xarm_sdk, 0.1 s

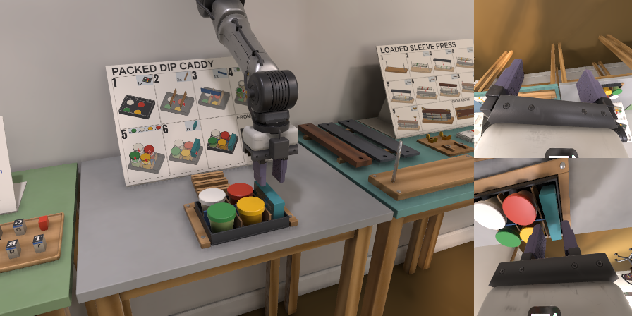R 119 -193 891, 0 0 -100, -34 94 0, 31. L 440 179 1056, 0 0 -100, 0 -100 0, 94. Base. Camera 760 -262 1231, -91 1 -42, 1 100 -1
right.set_servo_cartesian([118.6, -192.9, 890.9, -179.8, -0.1, -160.2])
right.set_gripper_position(276)
left.set_servo_cartesian([439.9, 178.7, 1056.3, 180.0, 0.0, 0.0])
left.set_gripper_position(850)
base.move(0.0, 0.0, 0.0)

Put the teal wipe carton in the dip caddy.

right.set_servo_cartesian([132.0, -187.9, 940.0, -179.7, -0.1, -160.2])
right.set_gripper_position(619)
left.set_servo_cartesian([439.8, 178.7, 1056.4, 180.0, 0.0, 0.0])
base.move(0.0, 0.1, 0.0)
